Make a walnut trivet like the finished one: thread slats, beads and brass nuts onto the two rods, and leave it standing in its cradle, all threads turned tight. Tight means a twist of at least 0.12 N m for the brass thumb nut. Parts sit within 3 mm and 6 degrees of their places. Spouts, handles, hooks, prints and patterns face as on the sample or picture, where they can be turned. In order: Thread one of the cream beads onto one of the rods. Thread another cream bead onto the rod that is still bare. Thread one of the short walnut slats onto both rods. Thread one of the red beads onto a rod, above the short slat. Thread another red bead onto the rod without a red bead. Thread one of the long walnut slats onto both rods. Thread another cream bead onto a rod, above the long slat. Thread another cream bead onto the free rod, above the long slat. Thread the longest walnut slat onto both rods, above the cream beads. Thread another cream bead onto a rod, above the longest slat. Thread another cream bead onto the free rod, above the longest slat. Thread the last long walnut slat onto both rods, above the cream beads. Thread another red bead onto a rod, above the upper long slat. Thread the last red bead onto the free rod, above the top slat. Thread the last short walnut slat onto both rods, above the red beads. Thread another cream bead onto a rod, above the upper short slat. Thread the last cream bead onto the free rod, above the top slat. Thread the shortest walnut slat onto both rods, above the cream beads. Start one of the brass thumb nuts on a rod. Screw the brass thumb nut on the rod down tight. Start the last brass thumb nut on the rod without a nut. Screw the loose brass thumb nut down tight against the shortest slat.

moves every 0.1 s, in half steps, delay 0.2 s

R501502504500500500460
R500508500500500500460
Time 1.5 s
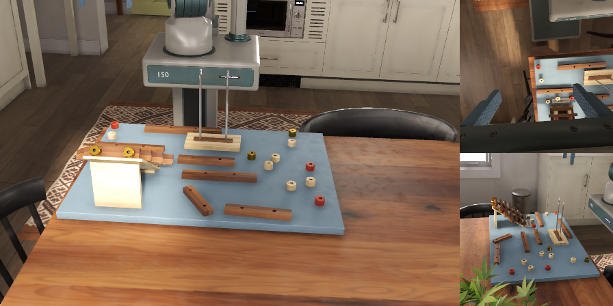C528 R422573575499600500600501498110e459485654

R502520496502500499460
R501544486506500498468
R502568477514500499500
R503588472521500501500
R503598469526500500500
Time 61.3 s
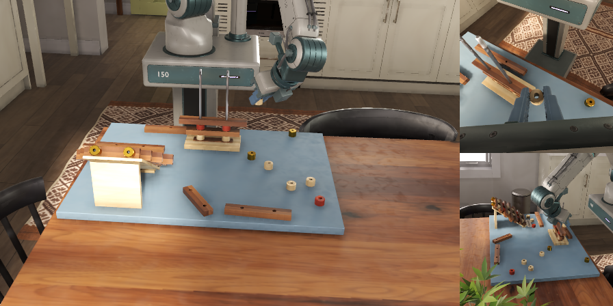C528 R519620543463571561585499553020e522524578

R451434494500520500500
R461452496501514502500
R473470499
R486484501500504500500
hold
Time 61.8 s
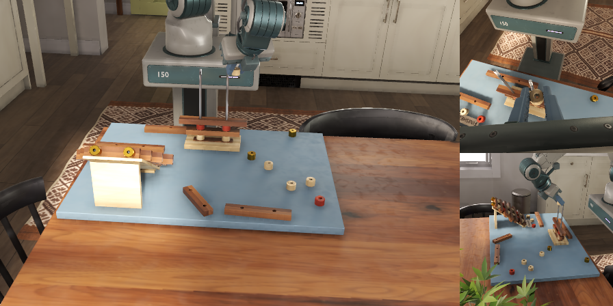C528 R505601540478571567595499532020e510514579

R498500501500500500500
hold
R500502503
hold
hold
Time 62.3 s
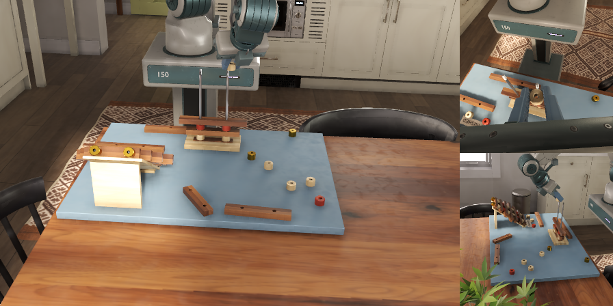C528 R503599539479570568595499531020e509513579

R501500504
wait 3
R495502517
R491504530
R489504537
R491506533
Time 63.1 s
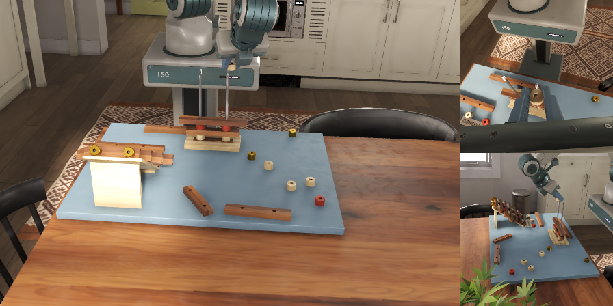C528 R503599540479570568595499531020e509512580

R495510522
R497514513
R498516504
R500520503
R500528503
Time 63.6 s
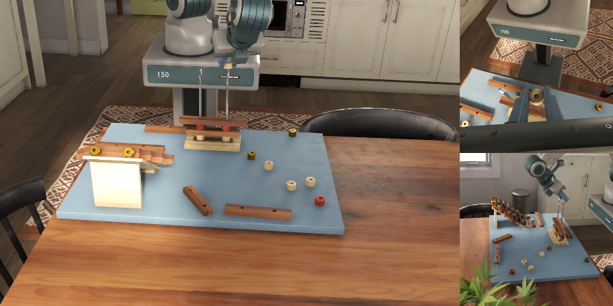C528 R501601547478570568595500531020e508509583

R500542503
R498564501
R500584503e523558453
R500596503e526568450
R500598503
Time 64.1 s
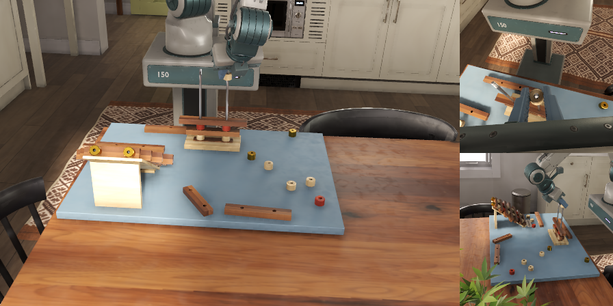C528 R501610546479570568595499531020e510513580

R500586503
R500568503
R498546501
R498528501
R500512503
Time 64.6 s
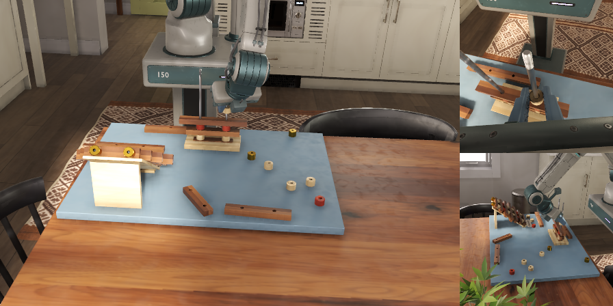C528 R501632547478570568595499531020e515526571

hold
hold
R500502503
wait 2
R500500503500500500518
hold
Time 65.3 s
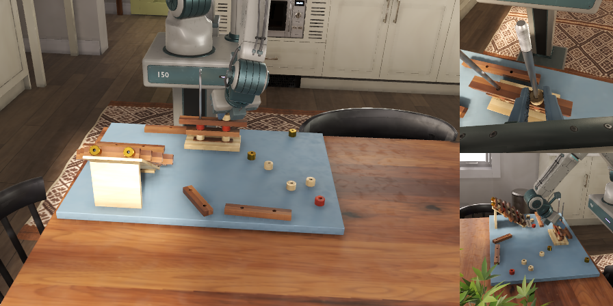C528 R501635547479570568595499531020e515528570

hold
R500502503
R501500502
R503494495
R507486484500502500500
R515474465500508500500
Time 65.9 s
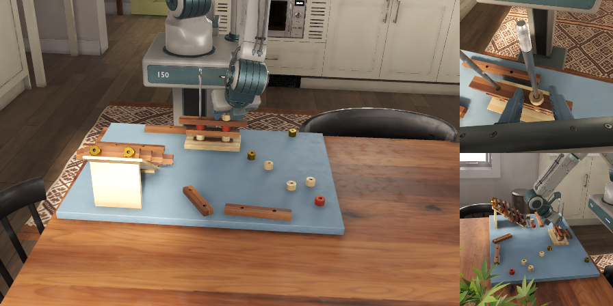C528 R501635547479570568595499531038e515528570

R527470447500516500500
R542478435500524500500
R554494430500530500500
R565518437500534500500
R567540446500536500500
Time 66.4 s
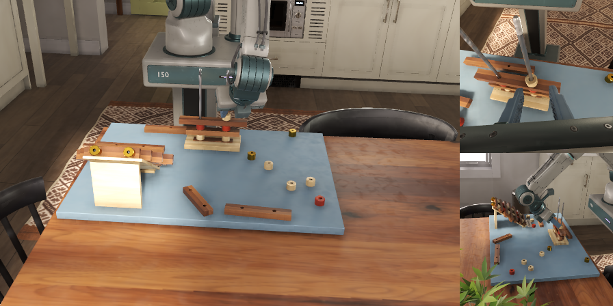C528 R507630536485570570598499521038e513531566

R564556455499534498500
R559560462499530498500e496594460
R549552468499526498500
R537542472500522500500
R522528482500516500500
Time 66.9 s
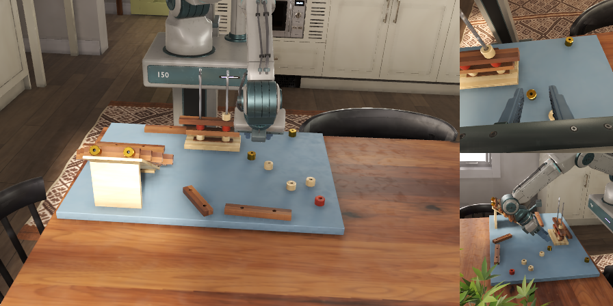C528 R523639522506570571600499493038e512547557

R512516490498510501500
R506506498
hold
hold
hold
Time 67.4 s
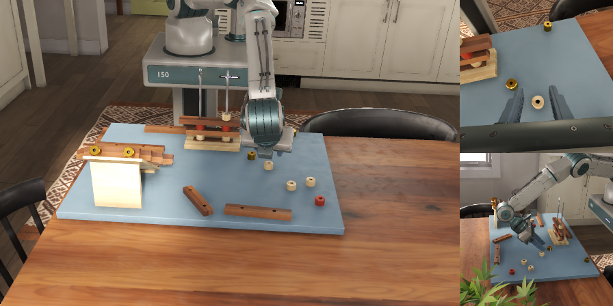C528 R529645517514570570598500481038e511556554

R500510503499500498500
R500522503
R498536504
R498540504
R498532504
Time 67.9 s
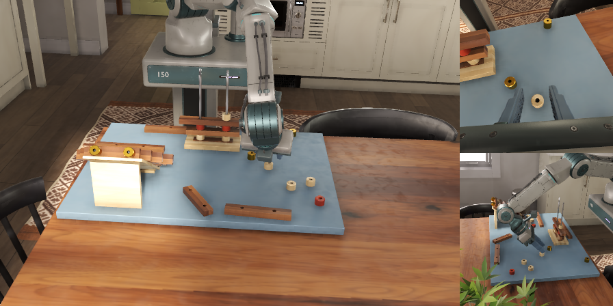C528 R529648517514570570598499481038e511557553

R500522503
R500512503
hold
hold
R501500504500500500462
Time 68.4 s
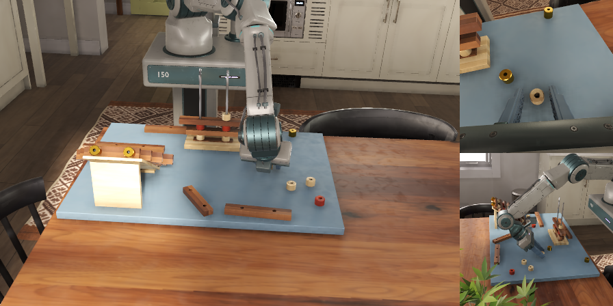C528 R529654517514570570598499481038e511562552

hold
hold
hold
R498498504
R492490506500504500500
R484478508500508500500
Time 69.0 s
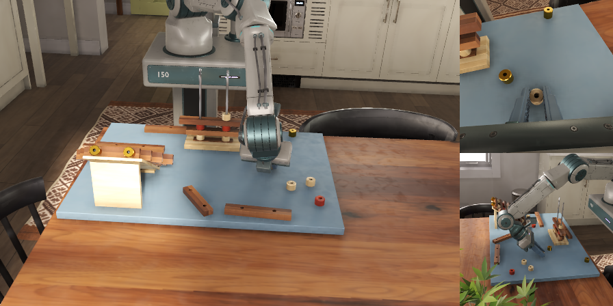C528 R529654517514570570598499481019e511562552

R464462516500518500500
R449448523500528500500
R438436528500534500500e462428508
R436430529500538500500e462426513
R439426529500538500500
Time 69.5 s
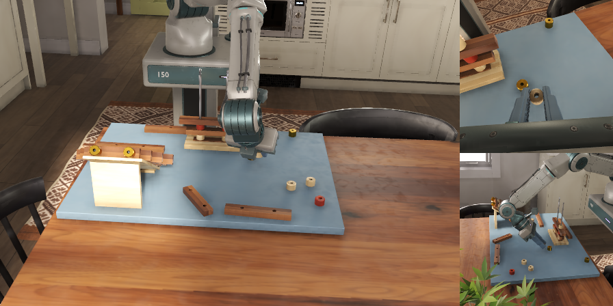C528 R521645520524570567594499466019e507551553

R439424529500538500500
R439420529500538500500
R442416530501538502500
R444412530501538502500
R443412531500538500500e463440540
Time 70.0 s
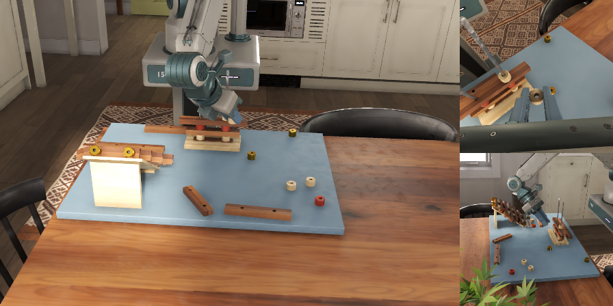C528 R505626527545571554577499437019e497527561

R440418534500538500500
R439424537502538499500
R439438539502538499500
R440452544500536500500
R449470542501530502500
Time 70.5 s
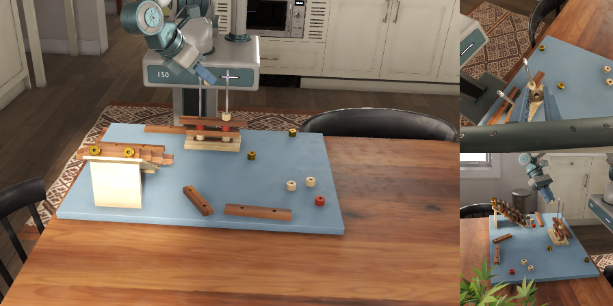C528 R490605534561570536552499414019e487508575

R460484540501524502500
R476496530500516500500
R488500523500510500500
hold
R499502506
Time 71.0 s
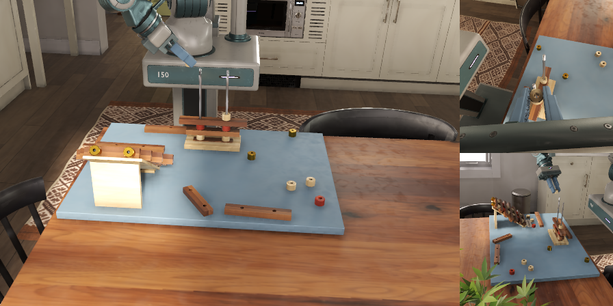C528 R480599543567571522531499405019e479498587

hold
hold
R514500507
R524502511
R531504513
R527506511
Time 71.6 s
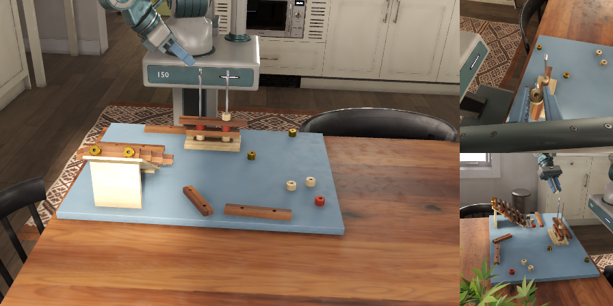C528 R480599544567571522531500405019e479497588

R516510507
R508514504
R503516503
R500520503
R500528503
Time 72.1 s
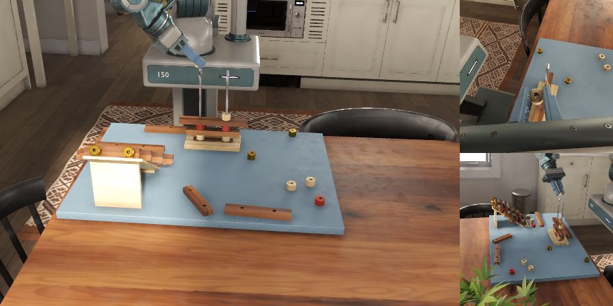C528 R486601546567571522531500405019e481497589

R500544503e512534449
R500566503e514548435
R498586501e511560421
R498598501e505570418
R498598501e502572421
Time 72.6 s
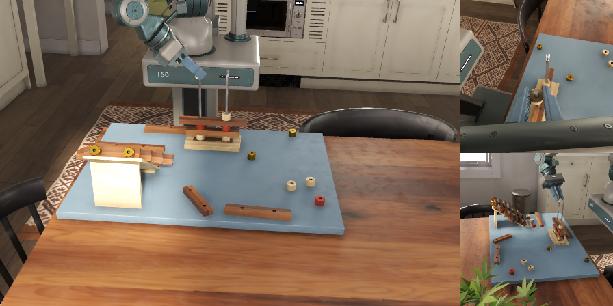C528 R486610546568570522531500405019e482501582

R500584503e501566432
R500566503e500556446
R498544504e501542463
R500528503
R497512503498500501500
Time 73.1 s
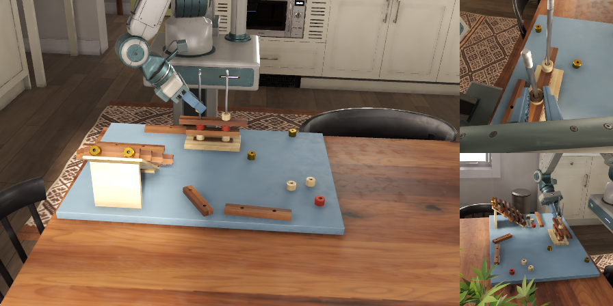C528 R486632546568570522531500405019e483515567

hold
hold
hold
R500502503500500500519
hold
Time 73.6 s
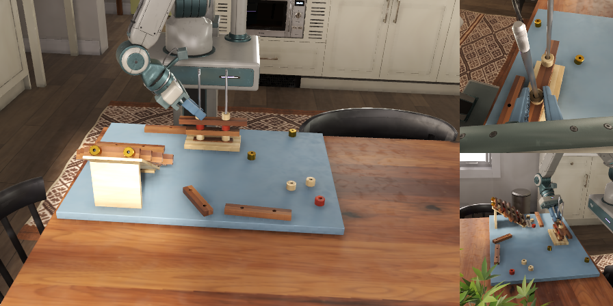C528 R486635546567571521531499405019e483518565

hold
hold
R498500501
R489492499
R477482498
R453474502500502500500
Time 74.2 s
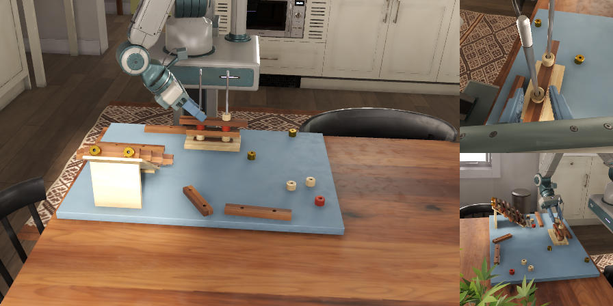C528 R485635546567571521531499405038e483518565

R432472509500504500500
R422488522500512500500
R427512537500520500500e455520480
R446538554500528500500
R465554562500532500500
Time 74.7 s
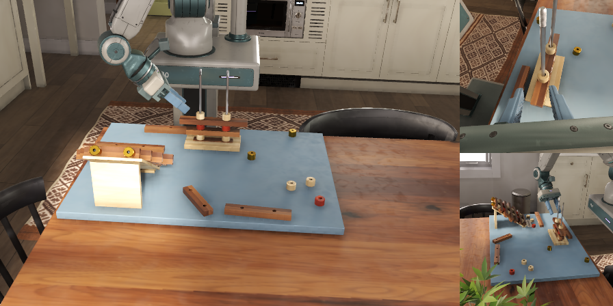C528 R473630547568571519527499404038e475515566

R484558557500530500500
R495552545500524500500
R502538527500518500500
R503526516500512500500
R501514507
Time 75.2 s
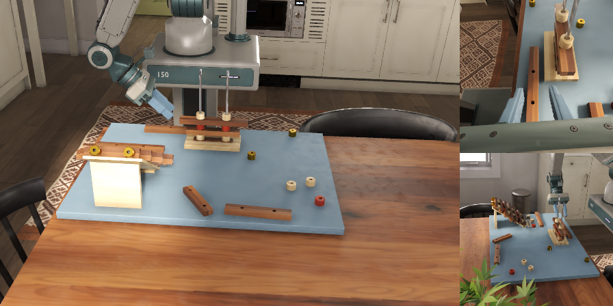C528 R464642560571570502503499400038e464522561

hold
hold
hold
hold
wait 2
R500502500
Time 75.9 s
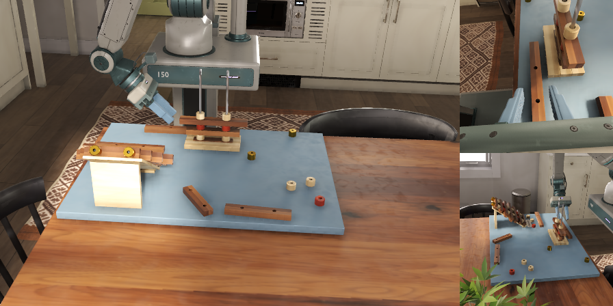C528 R465645561571570498498499400038e462524559

hold
R501502502
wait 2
R500512503
R500522503
R500534503
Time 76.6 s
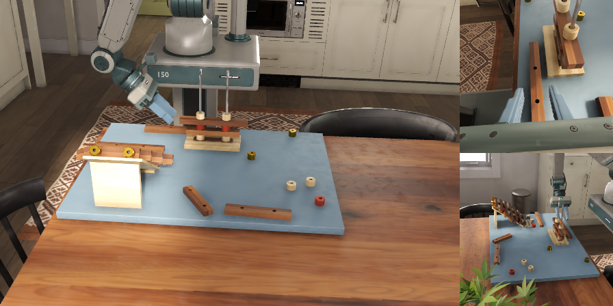C528 R465645561571570498498499400038e462524559

R501540504e501542473
R500534503
R501524502
R500512503
R500506503
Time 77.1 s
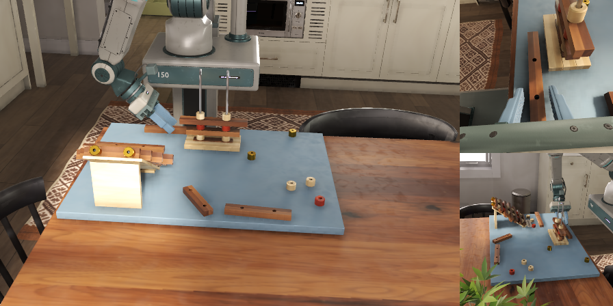C528 R465653561571570498498499400038e461531555

hold
R501500502500500500462
hold
R500502503
hold
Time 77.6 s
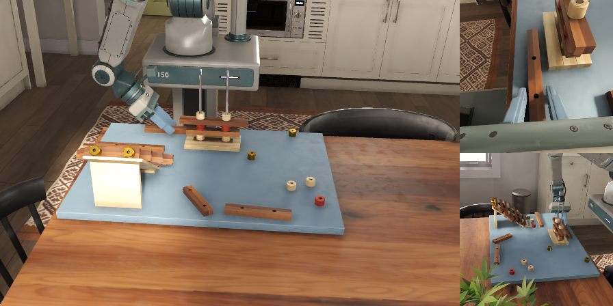C528 R465654561571570498498499400021e460532554

R500500503
R501488502
R502470499
R508442494
R514418489
R524400485e549414560
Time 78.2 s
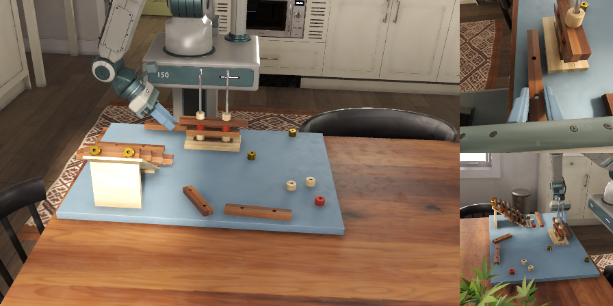C528 R465650561571571498498499400021e461530556

R529394484e553414571
R531392485500502500500e546416581
R528392487e537422589
R528392487e529432590
R529398484
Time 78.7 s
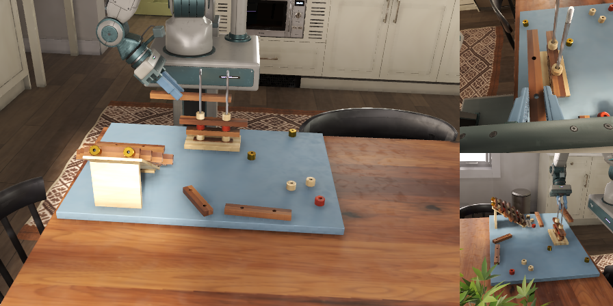C528 R472624556570571497497499400021e471507574

R524414483
R517432483
R513454487
R508472491
R505488496
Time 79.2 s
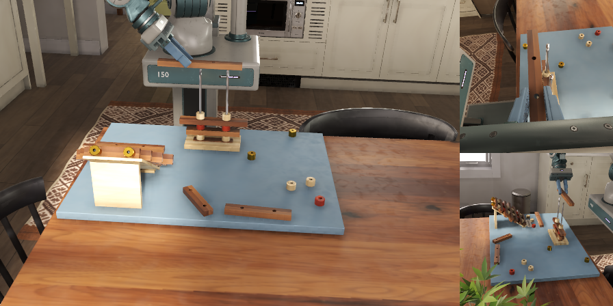C528 R477601552570571497496499400021e475492597

hold
hold
R500502503
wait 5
R510502497
R521502488
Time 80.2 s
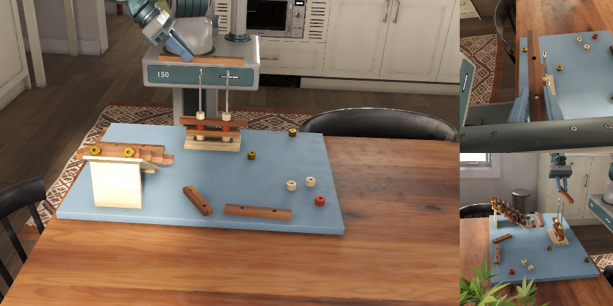C528 R478599551570571497497499400021e475490601

R533502478
R535502474
R528504480499502498500
R515508490
R504512499
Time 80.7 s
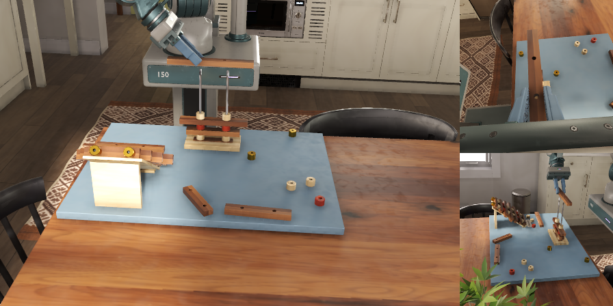C528 R485599546570571497497499400021e477491600

R500514503
R500512503
R500510503
R500506503
R500504503
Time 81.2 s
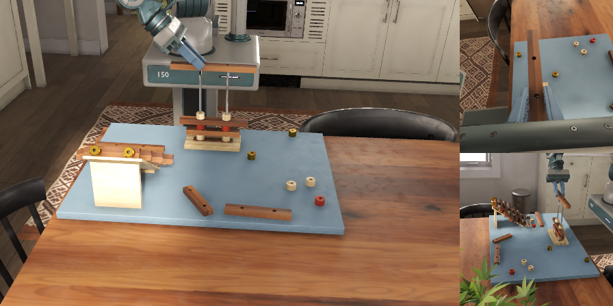C528 R486602545571570496496499400021e478492597

hold
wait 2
R500512503
R500528503
R500556503
R500578503e517554414
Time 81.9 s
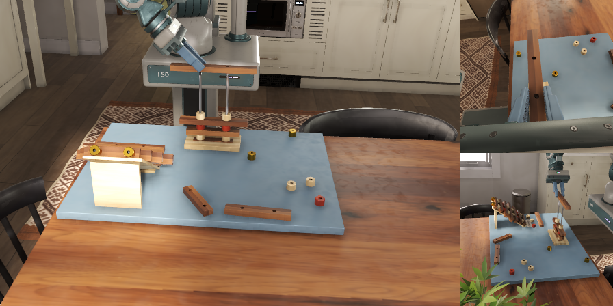C528 R486603545571570496496499400021e478493595

R500606503501500504500e520570398
R504610499e516576399
R500576503
R498556504
R498540501
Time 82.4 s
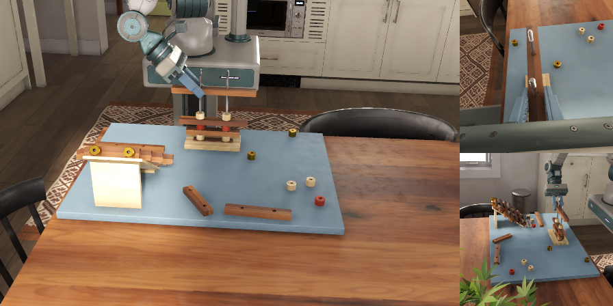C528 R486622545571570497496499400021e481504578

R500526503
R500512503
hold
hold
R500500503
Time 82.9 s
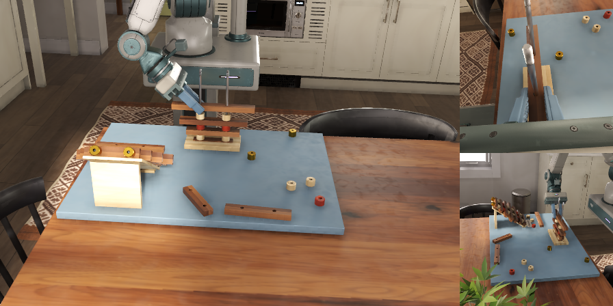C528 R486631545571571496496499400021e480511570

hold
R500500503500500500517
hold
hold
hold
R494496502
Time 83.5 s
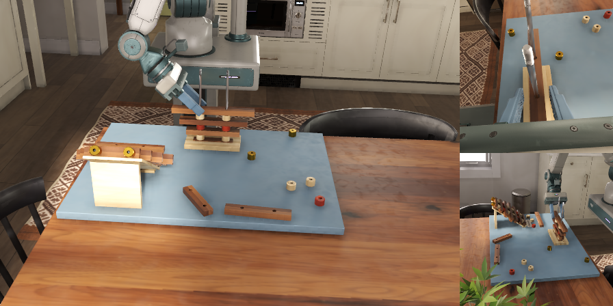C528 R486631545571571497496499400038e480511571

R486486501
R472470500500498500500
R455452495
R455442485500494500500
R468444470500488500500
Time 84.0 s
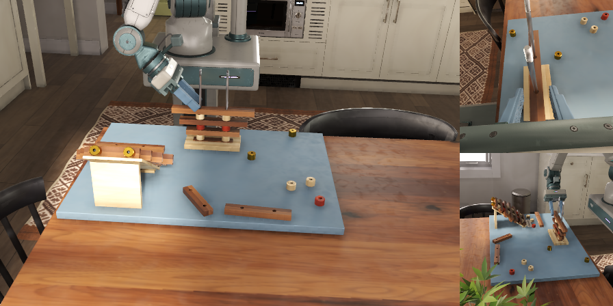C528 R482627545571571497497499400038e479509572

R498462450500482500500e514514486
R531486433500478500500e528534464
R556508426500476500500e535550451
R570524425500476500500
R577534430499478498500
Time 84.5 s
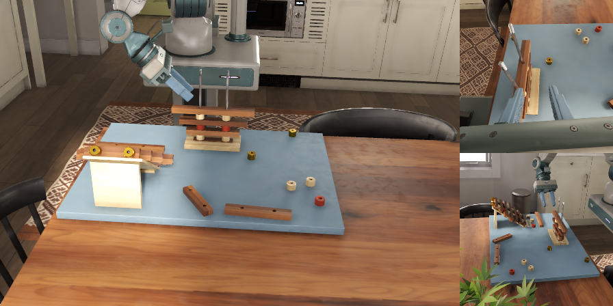C528 R481617533570571507510499401038e479507575

R581538434497480500500
R580540437497482500500
R581542441498484501500
R582546443500484500500e538582451
R584546444499484498500e537586454
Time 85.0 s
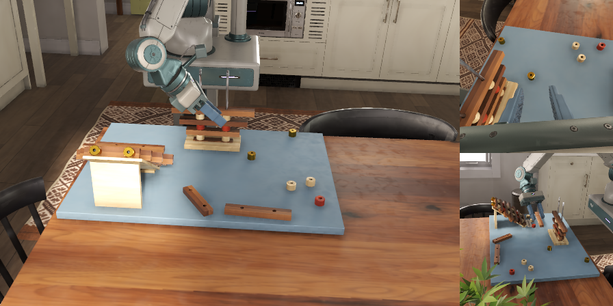C528 R501626516568571520529499404038e488519564

R586546448499486498500
R586546450497486500500
R586544453498488501500
R587542455500490500500
R581536463500492500500
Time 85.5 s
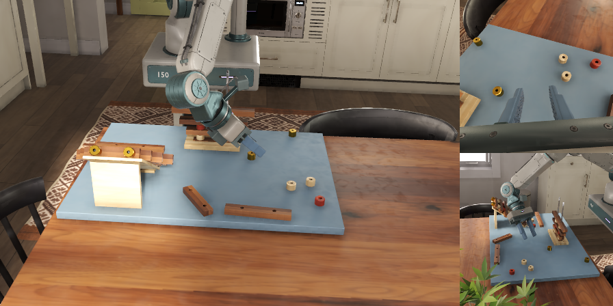C528 R523637502565571529542499409038e497536556

R568530473499492498500
R551520484
R532512492
R519504498497500500500
hold
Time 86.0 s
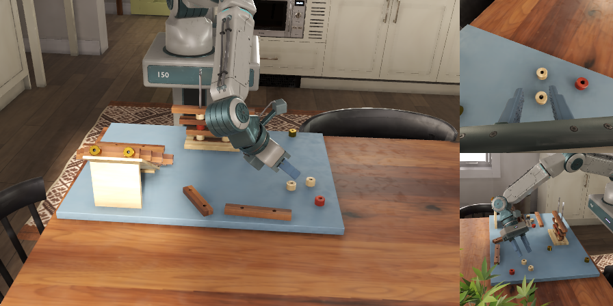C528 R540645494563570534548499412038e503552551

hold
hold
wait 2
R500512503
R500522503e499546486
R500534503
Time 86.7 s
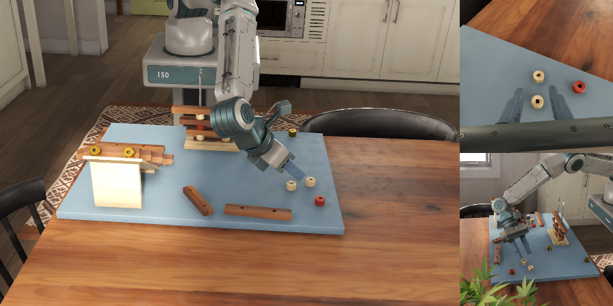C528 R542645494563571533548498413038e503553551

R500538503500500500500
R501534504
R500522503
R500510503
hold
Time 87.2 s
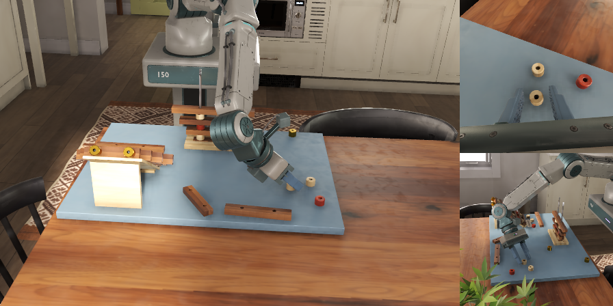C528 R542653494563570534549499413038e504559550

hold
R498500504500500500462
hold
hold
hold
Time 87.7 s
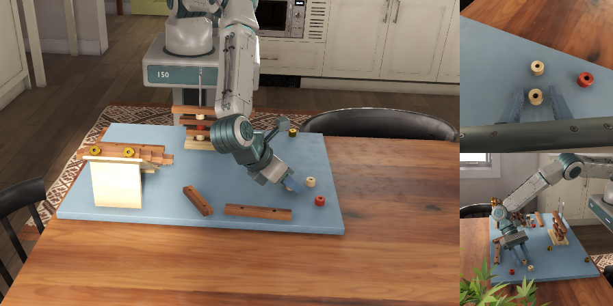C528 R542654494563570534548499413037e504560549

R498498504
R495488507500498500500
R489474514500494500500
R474454532500482500500
R458440550500472500500
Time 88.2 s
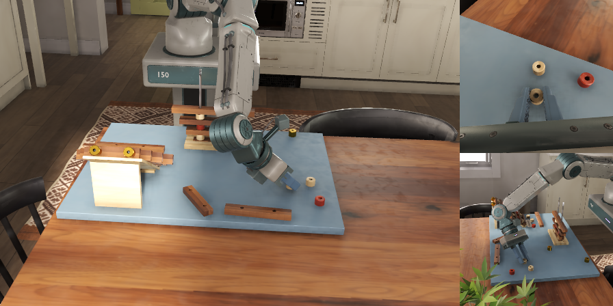C528 R541652494562570534549499413019e504560549

R447430564500464500500
R441426574500462500500e501452517
R440426578501460502500
R441426579501460502500
R441426577501460502500
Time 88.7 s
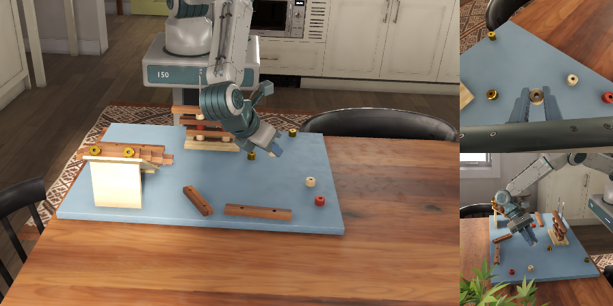C528 R529636508552571548570498428019e503545554

R442424578500462500500
R443422575500462500500
R443422572500464500500
R444422567501464502500
R445424563501466502500e494460531
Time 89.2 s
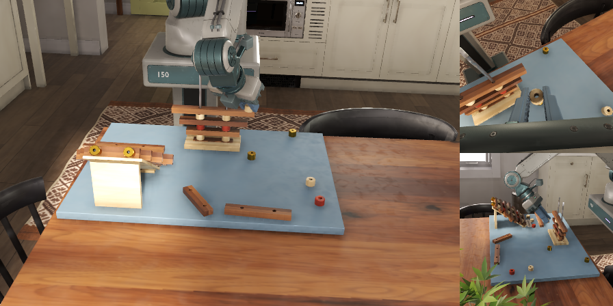C528 R515617526533571562589498455019e503526564

R451434550501472502500e495470525
R460448540500478500500e493480516
R470466527500486500500
R481480521
R492492512501498502500
